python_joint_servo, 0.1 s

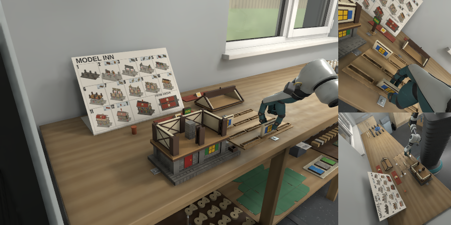R joints -26 21 112 -17 -72 75, 276 -406 42, 0 0 -100, 50 -87 0, 19, tips 15 30 124, 24 64 125, 7 64 126, -9 40 66, -21 39 60. Torso joints 463. Base. Camera 673 275 400, -6 -92 -40, -100 7 -2
arm.servo_j([-0.447, 0.370, 1.946, -0.295, -1.263, 1.314])
arm.gripper.move(0.019)
arm.move_thumb(0.015, 0.030, 0.124)
arm.move_index(0.024, 0.064, 0.125)
arm.move_middle(0.007, 0.064, 0.126)
arm.move_ring(-0.009, 0.040, 0.066)
arm.move_little(-0.021, 0.039, 0.060)
torso.move(0.463)
base.move(0.000, 0.000, 0.000)

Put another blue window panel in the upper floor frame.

arm.servo_j([-0.444, 0.375, 1.946, -0.291, -1.266, 1.314])
arm.gripper.move(0.020)
arm.move_thumb(0.015, 0.029, 0.124)
arm.move_middle(0.007, 0.065, 0.125)
arm.move_little(-0.021, 0.039, 0.059)
